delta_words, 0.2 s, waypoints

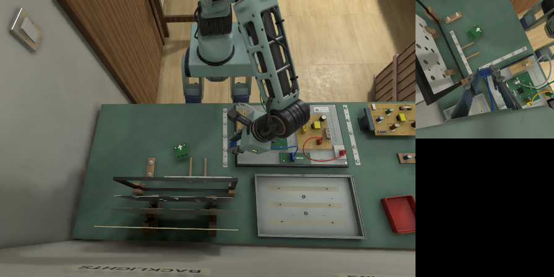R 48 681 241, -34 93 13, 20 -6 98, 29. Base. Camera 880, -5 93 36, 100 5 0

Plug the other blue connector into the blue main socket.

R right 30 up 19 near 10 tipnear 1 ccw 1 tipright 9 close 9 B500500500
